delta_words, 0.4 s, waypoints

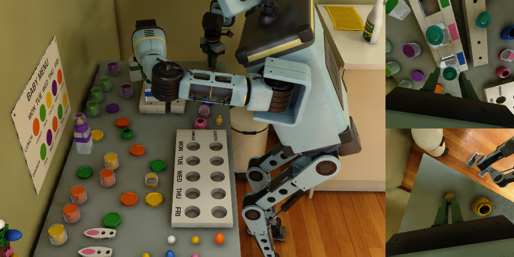R 83 1013 1690, 0 100 0, 63 -1 -78, 9. L -164 922 1436, 0 100 0, 84 0 -55, 45. Base. Camera 1050, 0 63 78, 100 0 0

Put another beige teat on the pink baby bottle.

R left 6 up 62 near 3 close 9 L right 13 up 36 near 8 open 17 B500500500
